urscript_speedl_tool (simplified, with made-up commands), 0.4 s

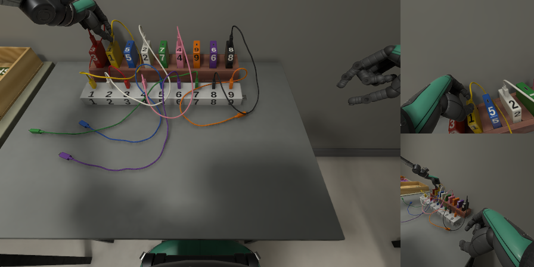R 300 272 283, -57 82 2, -34 -26 90, 13, tips 15 27 125, 15 67 126, 6 44 74, -10 40 66, -22 39 59. L -274 317 569, 27 93 26, 13 24 -96, 2, tips 15 -35 124, 17 -58 126, 7 -45 63, -10 -43 56, -22 -42 51. Base. Head 0 48. Camera 461, 0 83 55, 100 0 0

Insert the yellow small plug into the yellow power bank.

right: speedl(in_tool([0.000, 0.000, 0.000, 0.00, 0.00, 0.00]), a=5)
right: rq_move(223)
right: set_thumb([0.000, 0.000, 0.000])
right: set_index([0.000, 0.000, 0.000])
right: set_middle([0.000, 0.000, 0.000])
right: set_ring([0.000, 0.000, 0.000])
right: set_little([0.000, 0.000, 0.000])
left: speedl(in_tool([-0.020, -0.007, -0.006, -0.26, -0.04, -0.10]), a=5)
left: rq_move(255)
left: set_thumb([0.000, 0.000, 0.000])
left: set_index([0.000, 0.000, 0.000])
left: set_middle([0.000, 0.000, 0.000])
left: set_ring([0.000, 0.000, 0.000])
left: set_little([0.000, 0.000, 0.000])
set_base([0.000, 0.000, 0.000])
set_head([0.00, 0.00])
